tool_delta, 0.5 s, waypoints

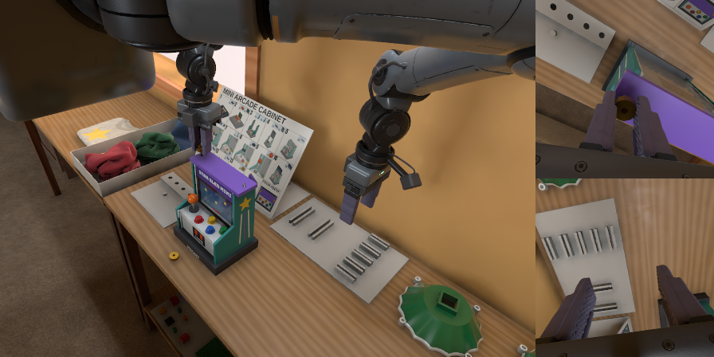R 218 466 529, 0 100 0, -72 0 -70, 68. L -144 465 741, 0 100 0, 89 0 -45, 22. Base. Camera 728, 3 60 80, 100 -6 0

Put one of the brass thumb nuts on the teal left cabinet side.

R500500500500500500500 L501500509499500500478
